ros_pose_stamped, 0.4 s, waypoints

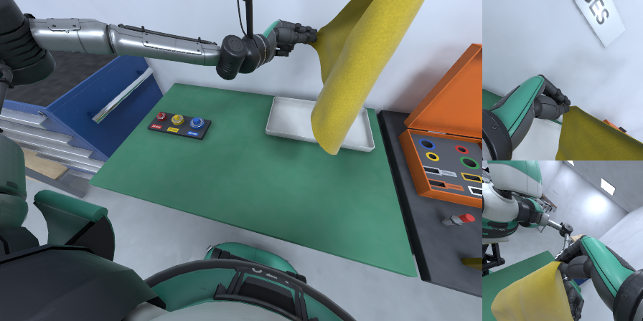R 458 -88 466, -21 38 -90, -44 78 44, 0, tips 15 47 123, 25 53 126, 5 38 120, -10 43 56, -22 42 51. L 630 -7 299, 31 -94 -12, -95 -31 -1, 0, tips 15 -40 125, 23 -49 125, 5 -48 126, -10 -43 56, -22 -42 51. Base. Head 16 49. Camera 135 22 466, 52 18 -83, 27 -96 -4
right_pose: {position: {x: 0.4583, y: -0.0880, z: 0.4658}, orientation: {x: 0.245, y: -0.943, z: -0.218, w: 0.056}}
right_gripper: {position: 0.0000}
right_thumb: {thumb_x: 0.0153, thumb_y: 0.0470, thumb_z: 0.1230}
right_index: {index_x: 0.0252, index_y: 0.0529, index_z: 0.1264}
right_middle: {middle_x: 0.0050, middle_y: 0.0375, middle_z: 0.1199}
right_ring: {ring_x: -0.0101, ring_y: 0.0433, ring_z: 0.0558}
right_little: {little_x: -0.0218, little_y: 0.0416, little_z: 0.0510}
left_pose: {position: {x: 0.6301, y: -0.0071, z: 0.2993}, orientation: {x: 0.603, y: -0.443, z: 0.540, w: 0.385}}
left_gripper: {position: 0.0000}
left_thumb: {thumb_x: 0.0148, thumb_y: -0.0397, thumb_z: 0.1251}
left_index: {index_x: 0.0234, index_y: -0.0486, index_z: 0.1252}
left_middle: {middle_x: 0.0046, middle_y: -0.0477, middle_z: 0.1261}
left_ring: {ring_x: -0.0103, ring_y: -0.0425, ring_z: 0.0561}
left_little: {little_x: -0.0219, little_y: -0.0419, little_z: 0.0511}
base: {forward: 0.0000, left: 0.0000, turn_left: 0.000}
head: {pan: 0.278, tilt: 0.848}

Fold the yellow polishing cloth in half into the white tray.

right_pose: {position: {x: 0.4668, y: -0.1066, z: 0.4615}, orientation: {x: 0.142, y: -0.965, z: -0.215, w: 0.037}}
right_gripper: {position: 0.0001}
right_thumb: {thumb_x: 0.0162, thumb_y: 0.0571, thumb_z: 0.1189}
right_index: {index_x: 0.0213, index_y: 0.0413, index_z: 0.1225}
right_middle: {middle_x: 0.0050, middle_y: 0.0399, middle_z: 0.1217}
right_ring: {ring_x: -0.0102, ring_y: 0.0436, ring_z: 0.0556}
right_little: {little_x: -0.0211, little_y: 0.0408, little_z: 0.0518}
left_pose: {position: {x: 0.6324, y: -0.0011, z: 0.3026}, orientation: {x: 0.587, y: -0.498, z: 0.513, w: 0.380}}
left_gripper: {position: 0.0005}
left_thumb: {thumb_x: 0.0168, thumb_y: -0.0591, thumb_z: 0.1181}
left_index: {index_x: 0.0206, index_y: -0.0394, index_z: 0.1215}
left_middle: {middle_x: 0.0047, middle_y: -0.0386, middle_z: 0.1212}
left_ring: {ring_x: -0.0104, ring_y: -0.0420, ring_z: 0.0562}
left_little: {little_x: -0.0215, little_y: -0.0419, little_z: 0.0512}
head: {pan: 0.276, tilt: 0.848}
